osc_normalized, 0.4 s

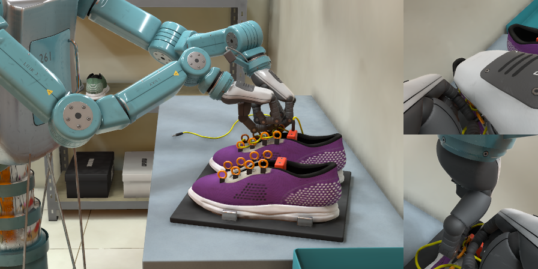R 638 15 108, 34 12 -93, 94 3 35, 0, tips 18 39 106, 19 52 108, 6 43 69. L 637 40 104, -12 -27 -96, -99 8 10, 0, tips 18 -37 106, 19 -53 108, 7 -45 62. Base. Camera 839 -1374 555, -23 92 -31, 97 25 1

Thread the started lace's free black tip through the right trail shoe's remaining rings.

[0.000, 0.000, 0.000, 0.000, 0.000, 0.000, 1.00, 0.000, 0.000, 0.000, 0.000, 0.000, 0.000, 0.001, 0.001, -0.026, 0.000, 0.000, 0.000, 0.000, 0.000, 0.000, 0.86, 0.000, 0.073, 0.022, -0.013, -0.098, 0.022, 0.000, 0.014, 0.062, 0.000, 0.000, 0.000]
